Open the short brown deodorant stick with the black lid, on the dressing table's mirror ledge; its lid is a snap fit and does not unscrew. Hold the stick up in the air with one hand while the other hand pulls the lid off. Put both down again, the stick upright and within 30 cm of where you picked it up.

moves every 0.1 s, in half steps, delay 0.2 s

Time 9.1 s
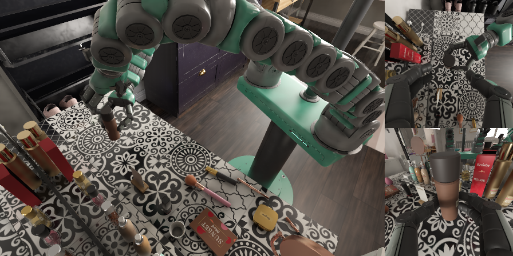C547 R434634370487529405401500513032t500475646i512524647m488524646e478565455 L441598362465589529564500577064t500541645i512460646m488460646e527542350

L495514506t500498500i500502500m500502500
L490530512499500502500t500495500i500505500m500505500
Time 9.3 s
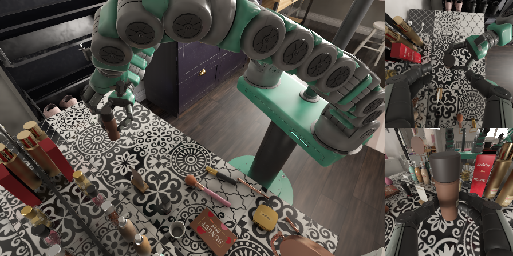C547 R434634370487529405401500513032t500475646i512524647m488524646e478565455 L441598362465589529564500577064t500541645i512460646m488460646e527542350

L483550520497500500500
L479560522497500500500t500495500
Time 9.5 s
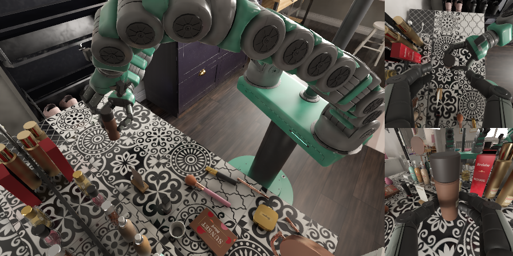C547 R434634370487529405401500513032t500475646i512524647m488524646e478565455 L440599362465589529564500577063t500541645i512460646m488460646e527542350

L478562520497500500500t500480496i500515498m500515498
L481550516t500494499i500504500m500504500
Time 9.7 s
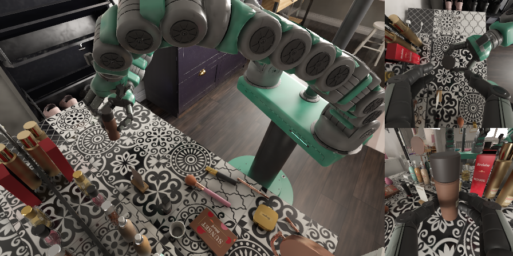C547 R434634370487529405401500513032t500475646i512524647m488524646e478565455 L439604364465589528564501577057t500537646i512464646m488464646e526544352

L487536512499500502500t500503500i500499500m500499500
L491524508499500502500t500510502i500494501m500494501
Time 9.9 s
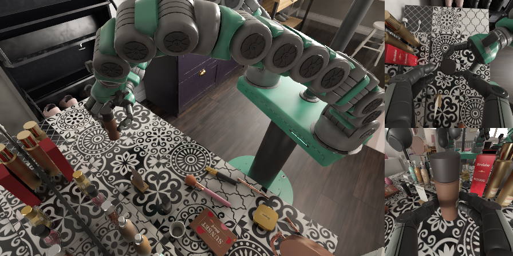C547 R433634370487529405401500513032t500475646i512524647m488524646e478565455 L436610366465590528564501577047t500532645i512467646m488467646e523547354

L495512506
hold
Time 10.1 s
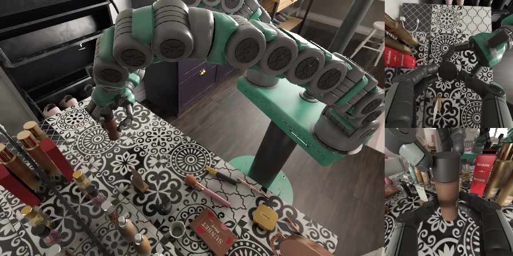C547 R434634370487529405401500513032t500475646i512524647m488524646e478565455 L435615368465590527564501577041t500529644i512470646m488470646e522550355

L500500500
hold
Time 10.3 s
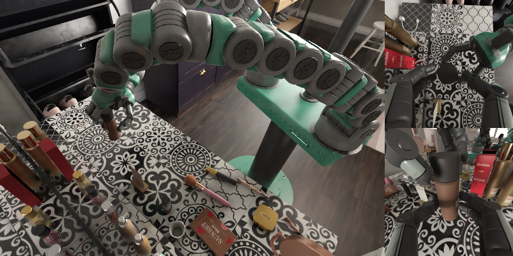C547 R434634370487529405401500513032t500475646i512524647m488524646e478565455 L434616368465590527564502577050t500534645i512467647m488467647e522551355

Rt500518493i500487496m500488497 Lt500497500i500503500m500503500
Rt500532485i500475491m500476492 Lt500495500i500505500m500505500
Rt500545472i500464483m500464484 Lt500495500i500505500m500505500
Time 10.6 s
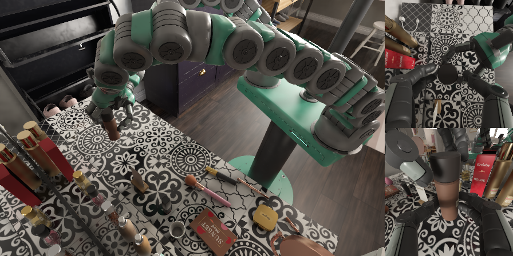C547 R434634370487529405401500513032t500475646i512524647m488524646e478565455 L434616368465590527564502577051t500535646i512467647m488467647e522550355

Rt500545470i500462481m500463482 Lt500495500i500505500m500505500
Lt500494500i500505500m500505500
